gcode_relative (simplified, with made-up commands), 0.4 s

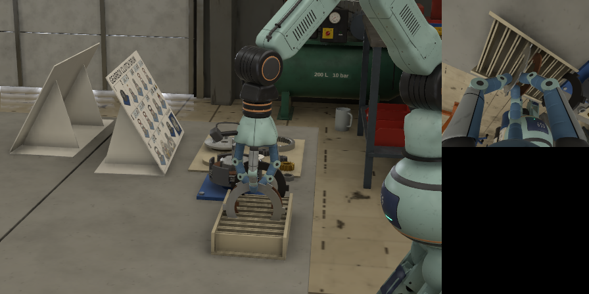R 425 284 119, 1 0 -100, -18 -98 0, 14, tips 0 -15 146, 13 8 147, -13 8 146. Base. Camera 548 1740 644, -3 -96 -29, -100 3 1

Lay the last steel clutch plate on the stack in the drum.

G91 G1 X-0.5 Y0.0 Z-0.5 A0.0 B0.0 C0.0 S5.7
M100 (thumb) 0.0 12.5 -2.9
M100 (middle) 0.5 -0.9 -0.8
